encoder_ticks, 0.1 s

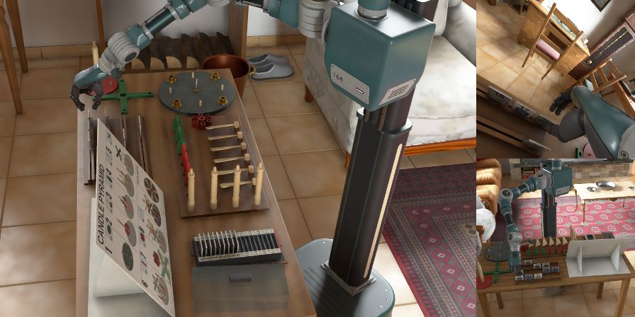R joints 84 76 -116 69 68 -24 44, 541 -606 84, 6 -4 -100, 88 -48 7, 21, tips 15 29 124, 24 65 125, 7 65 125, -10 40 66, -22 39 59. Torso joints 708. Base. Camera 1134 878 1155, -48 -61 -63, -81 59 5
3007,2916,731,2835,2825,1770,2551,21,15,29,124,24,65,125,7,65,125,-10,40,66,-22,39,59,708,0,0,2048

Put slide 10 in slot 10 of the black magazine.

2993,2905,730,2823,2823,1782,2560,12,15,34,124,24,60,125,7,60,125,-10,40,65,-21,39,59,708,0,0,2048
